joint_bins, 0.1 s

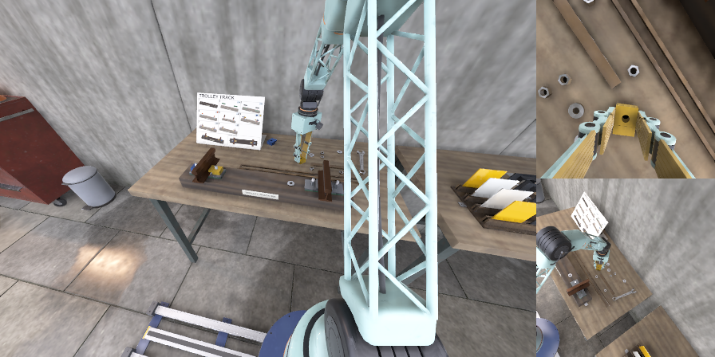R joints 20 37 100 0 44 -37, 765 -263 37, 0 0 -100, -30 95 0, 39. Torso joints 10. Base. Head -20 42. Camera 59 182 597, 70 -25 -66, -34 -94 0

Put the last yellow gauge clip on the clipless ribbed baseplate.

128 128 128 128 128 128 43 128 128 128 128 128 128
